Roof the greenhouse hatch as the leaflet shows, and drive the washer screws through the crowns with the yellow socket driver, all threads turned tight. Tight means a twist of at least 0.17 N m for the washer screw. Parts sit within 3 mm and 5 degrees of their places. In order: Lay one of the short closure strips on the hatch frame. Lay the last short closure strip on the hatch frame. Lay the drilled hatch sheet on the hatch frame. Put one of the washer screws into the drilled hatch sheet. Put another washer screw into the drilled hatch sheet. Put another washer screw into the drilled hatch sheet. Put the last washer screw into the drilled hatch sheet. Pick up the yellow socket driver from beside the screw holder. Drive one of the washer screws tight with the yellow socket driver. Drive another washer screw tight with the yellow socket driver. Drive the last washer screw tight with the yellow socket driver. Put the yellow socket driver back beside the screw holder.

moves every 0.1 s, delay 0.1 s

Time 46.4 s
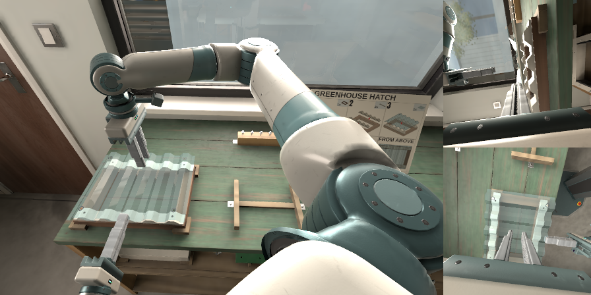C544 R441614354500600500496500400025e522551382 L430638323502500600500600500003e441658174 E455544

hold
hold
L500499499
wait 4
L496504500501501500500
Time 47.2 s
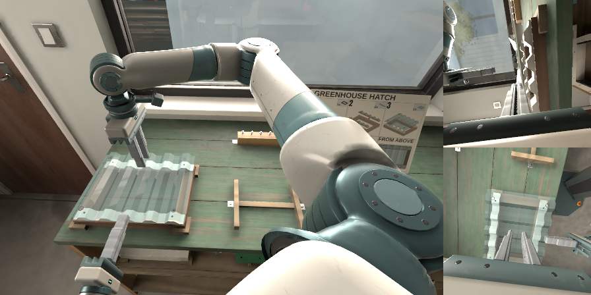C544 R441614354500600500496500400025e521551382 L430638323502500600500600500003e441657174 E455544

L493510501501502500500
L492513501
L493513500
L497511499500501500500
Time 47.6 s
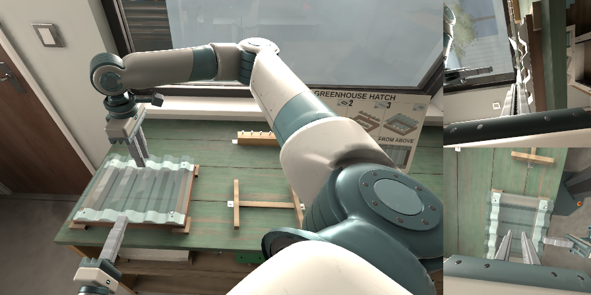C544 R441614354500600500496500400025e522551382 L428641324504499600500600501003e435656173 E455544

L499511499
L500510499
L501509499
L500506499
